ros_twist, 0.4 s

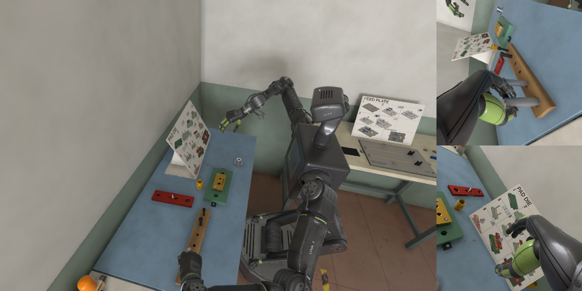R 428 -189 1084, 26 1 -97, 84 50 23, 65, tips 15 7 125, 24 87 126, 6 87 126, -10 40 66, -21 40 59. L 479 489 949, 49 -6 -87, 8 100 -3, 15, tips 15 -31 124, 24 -61 125, 6 -61 126, -10 -40 64, -21 -39 58. Base. Camera 363 718 1758, 10 -75 -66, -98 -18 6

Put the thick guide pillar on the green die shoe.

right_twist: {linear: {x: 0.000, y: 0.001, z: 0.000}, angular: {x: 0.00, y: 0.00, z: 0.00}}
right_gripper: {position: 0.065}
right_thumb: {thumb_x: 0.000, thumb_y: 0.000, thumb_z: 0.000}
right_index: {index_x: 0.000, index_y: 0.000, index_z: 0.000}
right_middle: {middle_x: 0.000, middle_y: 0.000, middle_z: 0.000}
right_ring: {ring_x: 0.000, ring_y: 0.000, ring_z: 0.000}
right_little: {little_x: 0.000, little_y: 0.000, little_z: 0.000}
left_twist: {linear: {x: -0.006, y: -0.003, z: 0.058}, angular: {x: 0.00, y: 0.00, z: 0.00}}
left_gripper: {position: 0.000}
left_thumb: {thumb_x: 0.001, thumb_y: -0.008, thumb_z: -0.003}
left_index: {index_x: 0.000, index_y: 0.003, index_z: -0.001}
left_middle: {middle_x: 0.000, middle_y: 0.005, middle_z: -0.002}
left_ring: {ring_x: 0.000, ring_y: 0.000, ring_z: -0.007}
left_little: {little_x: 0.002, little_y: -0.003, little_z: -0.006}
cmd_vel: {linear: {x: 0.000, y: 0.000}, angular: {z: 0.000}}
